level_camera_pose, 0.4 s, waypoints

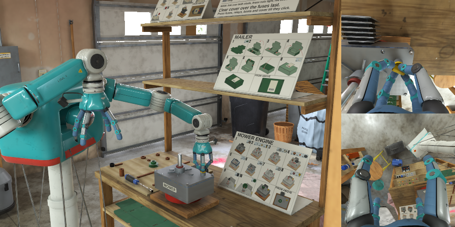R -220 271 980, 1 100 1, 32 -1 95, 126, tips 0 -73 123, 72 0 123, 0 72 123, -72 0 123. L 133 573 1477, 1 100 -1, 100 -1 -4, 3, tips 0 9 122, 18 0 122, 0 -7 122, -18 0 122. Base. Camera 751, 0 21 98, 100 2 0
R445568495501600501532499595126t500500500i500500500m500500500r500500500 L533643619501600499600499496003t500500500i500500500m500500500r500500500 B500500500

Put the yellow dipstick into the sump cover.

L533643619501600498586498449000t500483488i479506489m500517489r522506488
